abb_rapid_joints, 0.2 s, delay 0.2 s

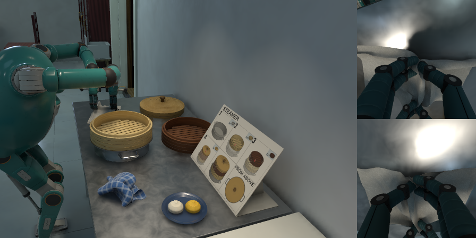R joints 109 12 -82 71 -93 81 9, 459 139 50, 1 0 -100, -29 -96 0, 0, tips 0 -9 145, 12 2 146, -12 2 146. L joints 88 69 -76 136 -102 81 160, 347 172 51, 0 0 -100, 30 95 0, 0, tips 0 9 145, 12 -5 146, -12 -4 146. Torso joints 417. Base. Camera 204 -1544 764, 34 84 -42, 93 -35 6
T_ROB_R: MoveAbsJ [109.3,12.2,-82.1,70.8,-92.7,81.1,8.6], vmax, fine, tool0;
T_ROB_R: g_MoveTo 0.0;
T_ROB_R: Set_thumb [0.0,-9.3,144.7];
T_ROB_R: Set_index [11.5,2.0,145.7];
T_ROB_R: Set_middle [-11.5,2.0,145.6];
T_ROB_L: MoveAbsJ [88.0,69.3,-75.6,135.5,-102.1,80.9,159.6], vmax, fine, tool0;
T_ROB_L: g_MoveTo 0.0;
T_ROB_L: Set_thumb [0.0,9.0,144.8];
T_ROB_L: Set_index [11.5,-4.6,145.7];
T_ROB_L: Set_middle [-11.5,-4.1,146.0];
Set_torso [417.2];
Set_base [0.0,0.0,0.0];

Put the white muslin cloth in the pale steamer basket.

T_ROB_R: MoveAbsJ [116.9,16.4,-76.1,73.4,-86.1,88.9,9.2], vmax, fine, tool0;
T_ROB_R: g_MoveTo 0.6;
T_ROB_R: Set_thumb [0.0,16.3,129.7];
T_ROB_R: Set_index [11.5,-17.2,134.8];
T_ROB_R: Set_middle [-11.5,-16.7,134.9];
T_ROB_L: MoveAbsJ [99.6,73.0,-68.1,136.6,-84.4,87.2,158.8], vmax, fine, tool0;
T_ROB_L: Set_thumb [0.0,-16.4,129.6];
T_ROB_L: Set_index [11.5,14.7,135.6];
T_ROB_L: Set_middle [-11.5,15.9,134.9];
Set_base [-0.1,0.0,0.0];
